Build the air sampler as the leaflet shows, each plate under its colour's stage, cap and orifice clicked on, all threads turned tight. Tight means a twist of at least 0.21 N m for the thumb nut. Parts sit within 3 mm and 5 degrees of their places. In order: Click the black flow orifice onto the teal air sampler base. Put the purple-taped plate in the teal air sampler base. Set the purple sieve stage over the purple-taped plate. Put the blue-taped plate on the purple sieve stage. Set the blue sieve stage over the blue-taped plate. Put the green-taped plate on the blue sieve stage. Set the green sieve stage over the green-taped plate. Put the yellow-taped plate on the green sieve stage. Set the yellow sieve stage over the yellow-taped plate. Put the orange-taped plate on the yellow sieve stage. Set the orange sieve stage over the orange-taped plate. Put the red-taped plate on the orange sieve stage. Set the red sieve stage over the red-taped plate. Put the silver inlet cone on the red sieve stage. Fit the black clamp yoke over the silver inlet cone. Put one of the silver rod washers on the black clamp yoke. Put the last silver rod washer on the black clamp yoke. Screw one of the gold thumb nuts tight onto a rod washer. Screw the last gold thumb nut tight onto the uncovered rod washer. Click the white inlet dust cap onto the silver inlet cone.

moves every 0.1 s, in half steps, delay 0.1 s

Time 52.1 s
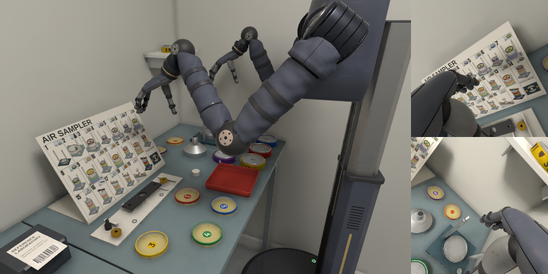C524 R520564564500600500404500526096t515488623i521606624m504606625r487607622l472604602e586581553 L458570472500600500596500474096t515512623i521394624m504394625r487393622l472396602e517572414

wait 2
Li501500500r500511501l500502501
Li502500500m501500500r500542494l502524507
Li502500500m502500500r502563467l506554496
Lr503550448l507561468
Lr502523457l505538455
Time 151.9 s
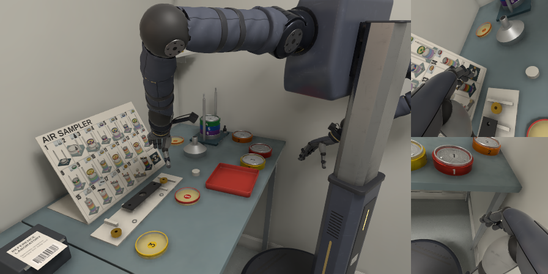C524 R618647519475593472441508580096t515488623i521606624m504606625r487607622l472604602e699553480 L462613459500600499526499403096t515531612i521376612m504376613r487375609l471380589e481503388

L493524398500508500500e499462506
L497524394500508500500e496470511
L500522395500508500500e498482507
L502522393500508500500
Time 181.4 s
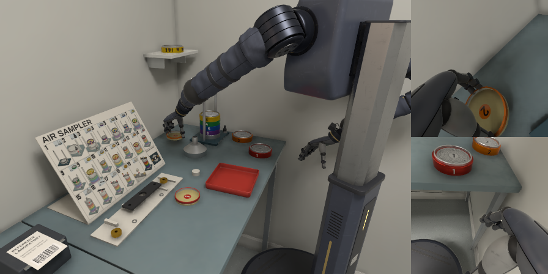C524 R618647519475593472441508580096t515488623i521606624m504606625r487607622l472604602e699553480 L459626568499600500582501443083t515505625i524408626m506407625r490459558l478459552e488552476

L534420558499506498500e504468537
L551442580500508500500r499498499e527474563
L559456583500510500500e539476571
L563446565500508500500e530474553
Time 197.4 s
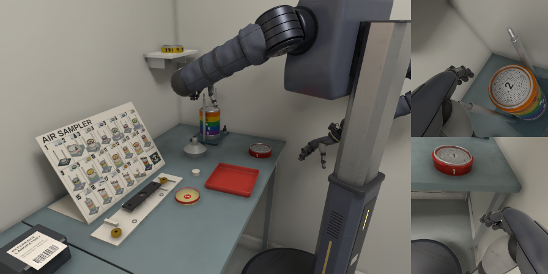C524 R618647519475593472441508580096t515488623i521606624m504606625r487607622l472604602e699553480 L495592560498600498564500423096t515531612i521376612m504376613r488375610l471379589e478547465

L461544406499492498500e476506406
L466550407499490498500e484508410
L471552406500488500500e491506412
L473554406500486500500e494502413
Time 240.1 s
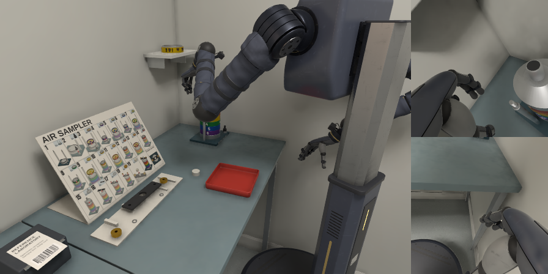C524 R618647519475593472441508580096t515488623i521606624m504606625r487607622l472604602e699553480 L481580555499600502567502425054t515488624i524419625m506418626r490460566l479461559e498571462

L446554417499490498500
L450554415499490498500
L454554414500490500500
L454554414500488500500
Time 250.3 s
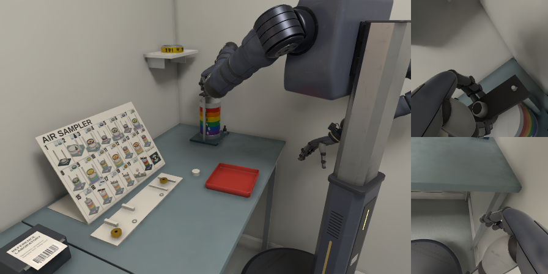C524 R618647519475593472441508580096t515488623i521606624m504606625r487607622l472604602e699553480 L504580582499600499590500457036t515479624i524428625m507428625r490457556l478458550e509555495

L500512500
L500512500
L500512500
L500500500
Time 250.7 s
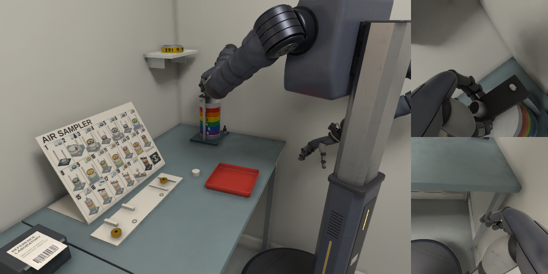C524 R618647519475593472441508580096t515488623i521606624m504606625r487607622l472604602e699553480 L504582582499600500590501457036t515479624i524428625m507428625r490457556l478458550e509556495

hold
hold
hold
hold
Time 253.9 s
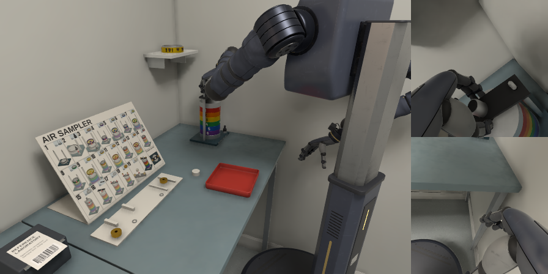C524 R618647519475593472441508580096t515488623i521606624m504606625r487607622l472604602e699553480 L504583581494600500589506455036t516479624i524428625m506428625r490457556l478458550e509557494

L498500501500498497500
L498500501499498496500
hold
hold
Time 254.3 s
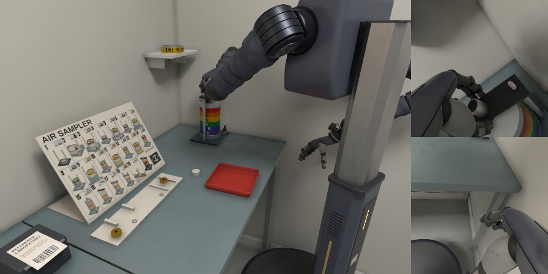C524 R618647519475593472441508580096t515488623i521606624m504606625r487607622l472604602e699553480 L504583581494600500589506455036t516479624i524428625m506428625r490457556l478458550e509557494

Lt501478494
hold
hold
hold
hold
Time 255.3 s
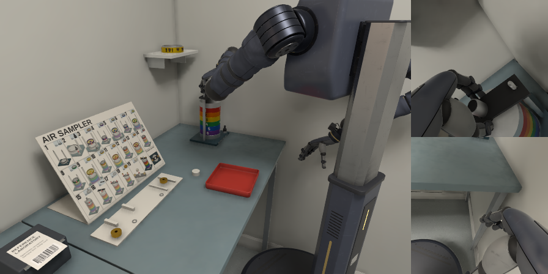C524 R618647519475593472441508580096t515488623i521606624m504606625r487607622l472604602e699553480 L504583581494600500589506455040t516482624i524426625m506426626r490457556l478458550e509557494

Lt500507500i500493500m500492500r500501502l500501501
Lm500494500r500502506l501502505
Lt500504500r500501504l500501504
Li500499500r500501503l501502504
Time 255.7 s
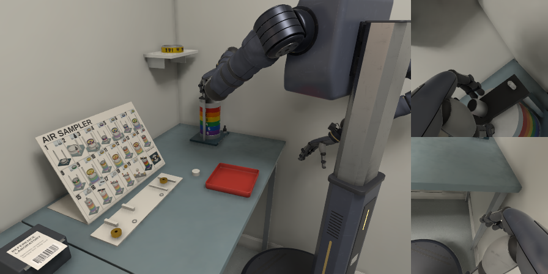C524 R618647519475593472441508580096t515488623i521606624m504606625r487607622l472604602e699553480 L504583581494600500589506455054t515488624i524419625m506419626r490459559l478460554e509557494

Lr500501505l500501504
Lt500499500l501501504
Lr500500504
hold
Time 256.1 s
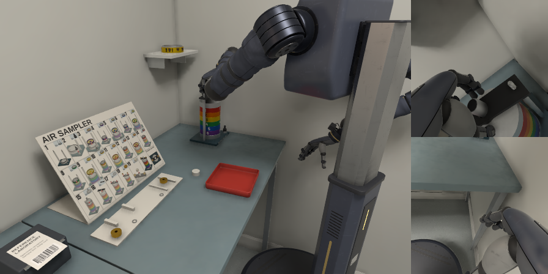C524 R618647519475593472441508580096t515488623i521606624m504606625r487607622l472604602e699553480 L504583581494600500589506455054t515488624i524419625m506419626r490460565l479461558e509557494

Ll500500501
hold
L500490500
L499472498
L492458491500498500500
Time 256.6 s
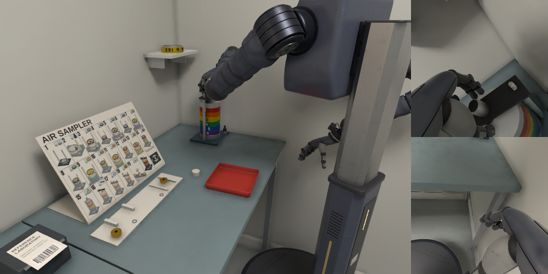C524 R618647519475593472441508580096t515488623i521606624m504606625r487607622l472604602e699553480 L504581581494600500589506455054t516488624i524419625m506419626r490460566l479461560e509556494

L481452477500496500500
L475458469499494498500
L476468470499494498500
L485480481500496500500
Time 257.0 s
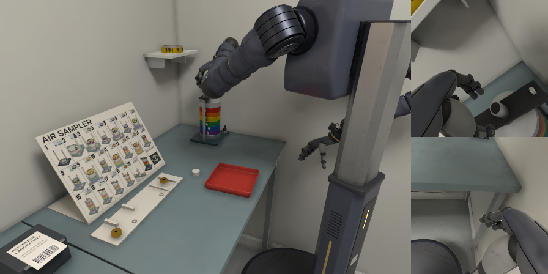C524 R618647519475593472441508580096t515488623i521606624m504606625r487607622l472604602e699553480 L499572576494600500591505459054t516488624i524419625m506419626r490460566l479461560e505555493

L494492492
hold
hold
L500500500
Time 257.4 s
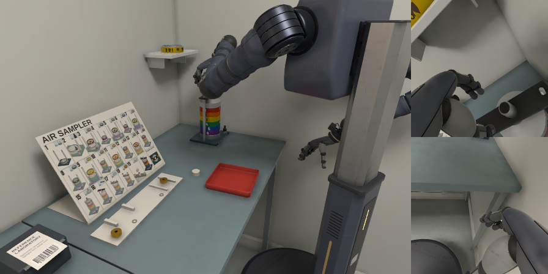C524 R618647519475593472441508580096t515488623i521606624m504606625r487607622l472604602e699553480 L499571575494600500591505459054t516488624i524419625m506419626r490460566l479461560e504555492

Lt500501500i500499500m500501499
Lt499506501i498493501m499511495
Lt499515501i495484501m499527481
Lt500520499i494480498m500533463
Lt501518498i494484497m501525460
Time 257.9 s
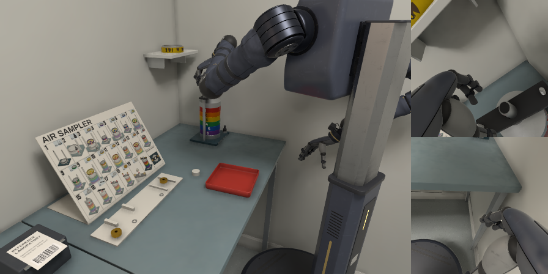C524 R618647519475593472441508580096t515488623i521606624m504606625r487607622l472604602e699553480 L499571575494600500591505459062t515502625i519403626m505446605r490460566l479461560e504555492

hold
L500500500t500505499i498497499
Lm500501494
Lm500499495
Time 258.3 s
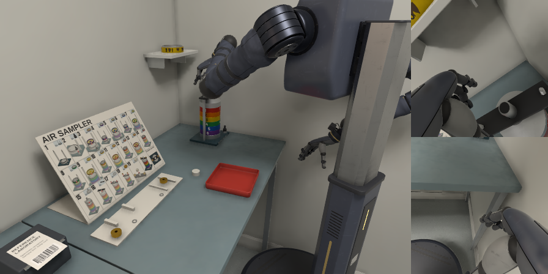C524 R618647519475593472441508580096t515488623i521606624m504606625r487607622l472604602e699553480 L499571575494600500591505459071t515513623i516395624m506457578r490460566l479461560e504555492

L492500491500496500500t500492502i500513502
L477500472500492500500t500486502i500518498
L460504447502488499500t500486501i500515495
L447512427500484497500t500490500i500512486e463520445
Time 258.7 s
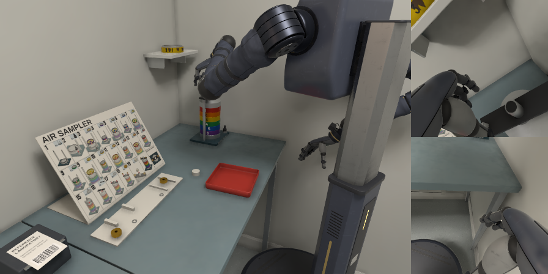C524 R618647519475593472441508580096t515488623i521606624m504606625r487607622l472604602e699553480 L494571569494600500593505464052t515502625i516413622m506456574r490460566l479461560e502557488

L441524417500482497500t500495500i501511485e462524433
L445540419500482500500i501511489
L453556422500484500500t500501497i501510496
L460568427499486498500t500496493i500506499
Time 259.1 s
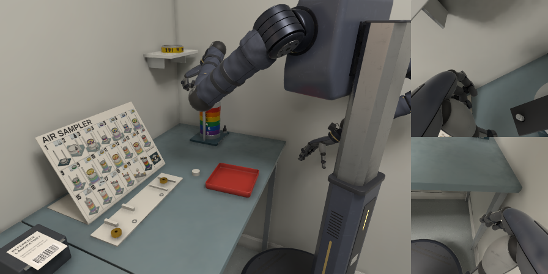C524 R618647519475593472441508580096t515488623i521606624m504606625r487607622l472604602e699553480 L482579552495600500597504476040t515496625i517427608m506456574r490460566l479461560e495563472

L462576428499486498500t501489485i501505500
L465578428500484500500t500489484i500503500
L468578428500484500500t500490488e497524423
L468578428500484500500t501491495
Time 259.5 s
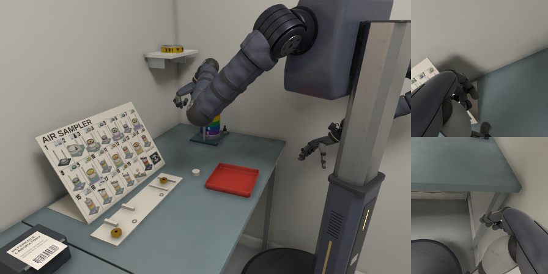C524 R618647519475593472441508580096t515488623i521606624m504606625r487607622l472604602e699553480 L474596536496600500599504488024t516483608i517432608m506456574r490460566l479461560e494570455

L468578428500484500500t501492499
L471578429500484497500t500500499i501504499m500500499l500500499
L473576424500486497500t500502500i500501500m500501500l501500500
L473574422500486500500t500497500m500500501
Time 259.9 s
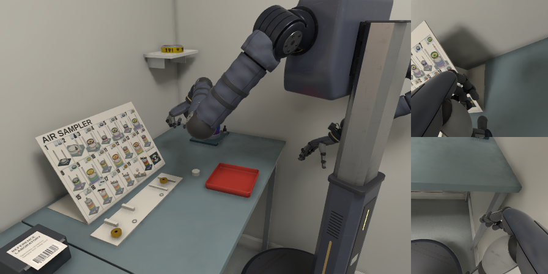C524 R618647519475593472441508580096t515488623i521606624m504606625r487607622l472604602e699553480 L468613520498600499600502499018t516479606i518434607m506457574r490460566l479461559e496574439

L475562415500486500500t501496500m500500501l500500501e505498427
L479548407500484500500e501492422
L478534399500482500500t500497498i501505498m500500498r500500499l500499499e502486419
L482522394502482499500t500499500i500499500m500500499r500500501l500499500
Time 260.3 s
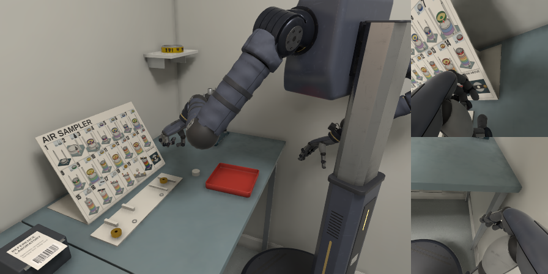C524 R618647519475593472441508580096t515488623i521606624m504606625r487607622l472604602e699553480 L462624500498600499599502511014t517474606i517434607m506457574r490460566l479461560e497572422

L486516390502480499500i500499500m500500501
L492514391499478498500m500500501r500500501
L495512391499478498500l500501500
L498512392499480498500e506458421
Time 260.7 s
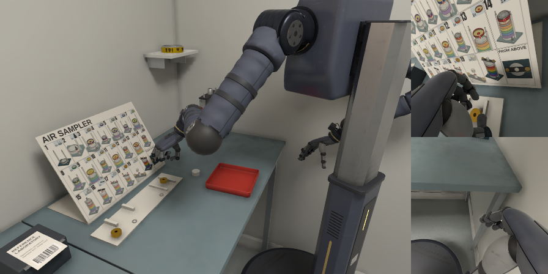C524 R618647519475593472441508580096t515488623i521606624m504606625r487607622l472604602e699553480 L460627477499600500596501527014t517474606i517433607m506457574r490460567l478461560e499566404

L498514392499478498500e505454427
L497516394502476499500e509454434
L498518412502482499500
L500522439499490498500
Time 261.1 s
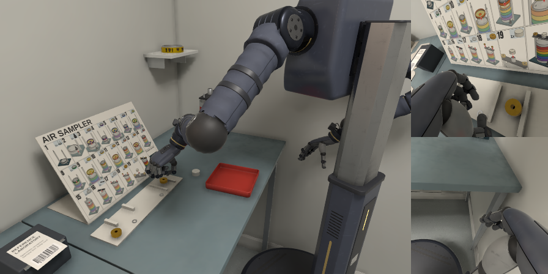C524 R618647519475593472441508580096t515488623i521606624m504606625r487607622l472604602e699553480 L459631455500600501591499541014t517474606i517433607m506457574r490460567l478461560e500557390

L500520464
hold
hold
hold
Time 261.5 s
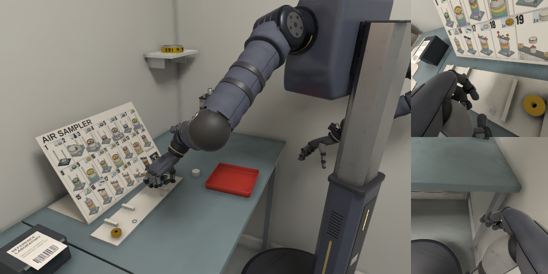C524 R618647519475593472441508580096t515488623i521606624m504606625r487607622l472604602e699553480 L459633450501600500591499542014t517474606i517433607m506457574r490460567l478461560e501555388

hold
L500518500
L500536500
L500536500500500503500
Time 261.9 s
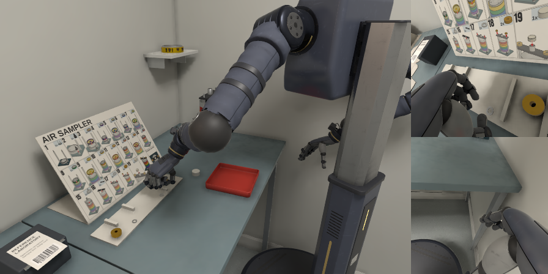C524 R618647519475593472441508580096t515488623i521606624m504606625r487607622l472604602e699553480 L459637450501600500591499542014t517474606i517433607m506457574r490460567l478461560e502558389

L500530500
L501526502
L498522501
L500512500
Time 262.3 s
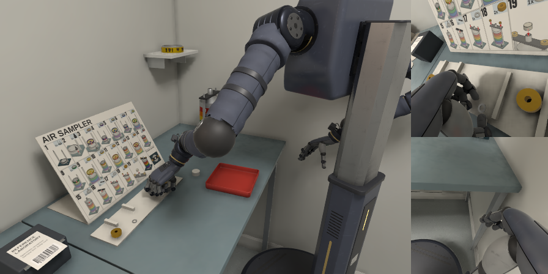C524 R618647519475593472441508580096t515488623i521606624m504606625r487607622l472604602e699553480 L459643450499600500591501542014t517474606i517433607m506457574r490460567l478461560e504561391

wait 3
L500502500
L500504500
hold
L500504500
Lt500495500i500504501
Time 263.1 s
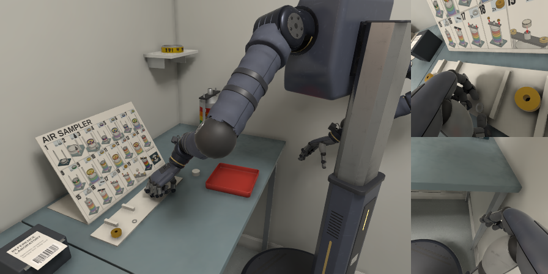C524 R618647519475593472441508580096t515488623i521606624m504606625r487607622l472604602e699553480 L459644450499600500591501542014t517474606i517433607m506457574r490460567l478461560e504561391

hold
Li500504500
Li500505500
Lt500499500
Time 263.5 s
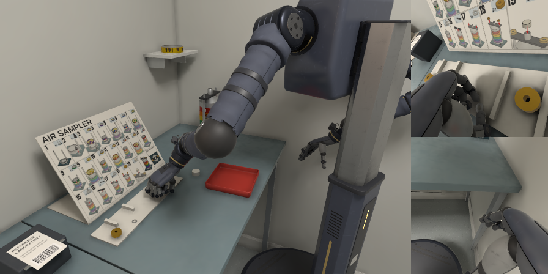C524 R618647519475593472441508580096t515488623i521606624m504606625r487607622l472604602e699553480 L459644450499600500591501542007t517469606i518438607m506457574r490460567l478461560e504561391

Lt500498501i500504501
L502506499t500497501i500504501
Lt500497500i500504500
L502506499t501500500i500501500
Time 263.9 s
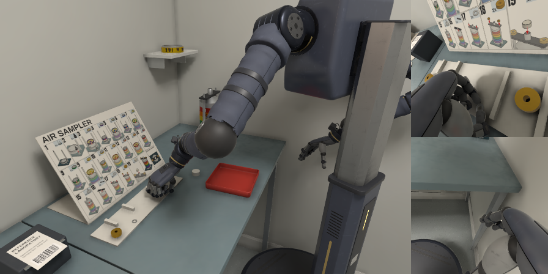C524 R618647519475593472441508580096t515488623i521606624m504606625r487607622l472604602e699553480 L459643450499600500591501542003t517467607i518441608m506457574r490460567l478461560e504561391

L502506499t501499498i501502498m500500499r500500498l501499499
Lt501497498i501504498m500500497r500500497l501499497
Lr500500497
Lt500497499m500500497r500500497l500500497
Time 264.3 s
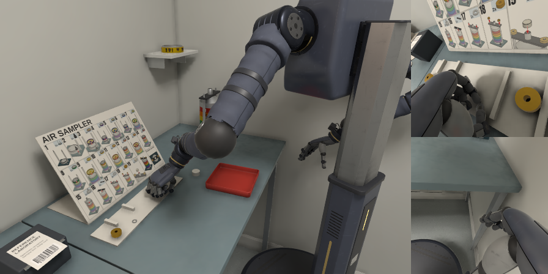C524 R618647519475593472441508580096t515488623i521606624m504606625r487607622l472604602e699553480 L459644450499600500591501542003t518467606i519441607m506457572r490460564l479460557e504561391

Lm500500497r500500497
Lm500500497r500500497l500500498
hold
Lm500500497r500499497l501499498
L500498500
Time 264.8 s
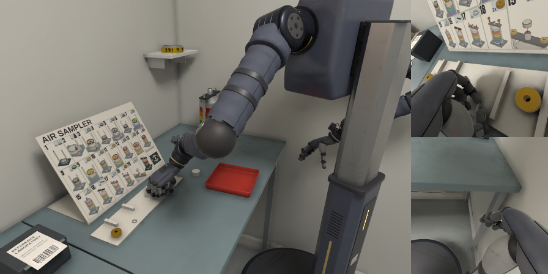C524 R618647519475593472441508580096t515488623i521606624m504606625r487607622l472604602e699553480 L459643450499600500591501542003t518467606i519441607m506457568r490460560l479460555e504561391

L500492500
L500484500m500499498r500499499l500499499
L501476502
L502464509r499499499
